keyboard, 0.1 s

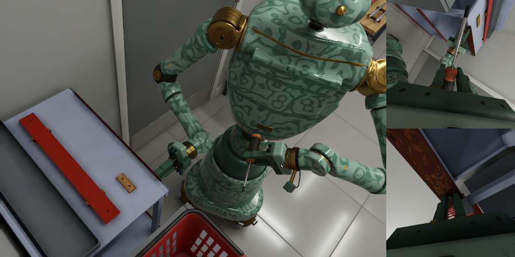R 17 928 451, -70 1 -71, 26 94 -24, 15. L 295 802 467, -75 60 29, -59 -80 12, 26. Base. Camera 1838, 12 81 57, 99 -14 0

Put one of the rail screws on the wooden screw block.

R> x15 L> x26
